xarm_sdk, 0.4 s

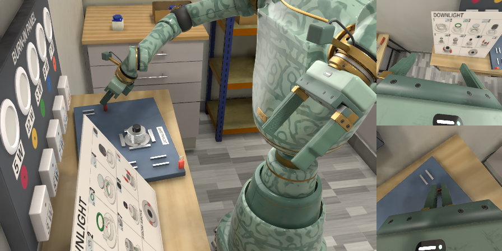R 586 -292 62, 52 -29 -80, -48 -88 1, 12. L 389 454 402, 67 7 -74, -17 -95 -25, 110. Base. Camera 658 810 722, -26 -77 -58, -95 30 3
right.set_servo_cartesian([585.7, -291.8, 61.8, 179.5, -36.9, -28.6])
right.set_gripper_position(91)
left.set_servo_cartesian([389.2, 453.8, 401.7, -161.4, -38.6, -21.9])
left.set_gripper_position(850)
base.move(0.0, 0.0, 0.0)

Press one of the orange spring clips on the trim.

right.set_servo_cartesian([577.7, -263.5, 88.1, 179.4, -37.1, -36.6])
right.set_gripper_position(61)
base.move(0.0, -0.1, 0.0)
